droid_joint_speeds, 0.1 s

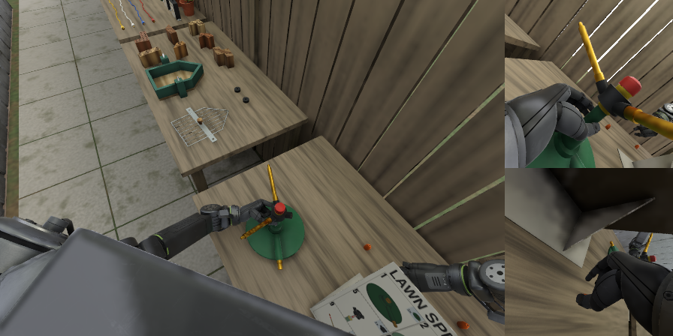R joints 39 73 -86 93 120 -39 -137, 354 -339 94, 38 5 -92, -46 88 -14, 16, tips 12 19 104, 13 59 106, 5 36 62, -9 34 55, -18 33 50. L joints 4 20 -33 62 143 -52 -46, 390 39 99, -19 -98 -4, -98 19 -1, 16, tips 13 -25 104, 20 -54 105, 5 -54 105, -9 -36 47, -18 -35 43. Torso joints 911. Base. Camera 120 21 769, 52 19 -83, 33 -94 0

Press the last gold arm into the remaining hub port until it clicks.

[-0.12, 0.09, -0.03, -0.47, -0.01, -0.83, -0.43, 0.81, 0.000, 0.000, 0.000, 0.000, 0.000, 0.000, 0.000, 0.000, 0.000, 0.000, 0.000, 0.000, 0.000, 0.000, 0.000, 0.00, 0.00, 0.00, 0.00, 0.00, 0.00, 0.00, 0.99, 0.000, 0.000, 0.000, 0.000, 0.000, 0.000, 0.000, 0.000, 0.000, 0.000, 0.000, 0.000, 0.000, 0.000, 0.000, 0.000, 0.000, 0.000, 0.00]
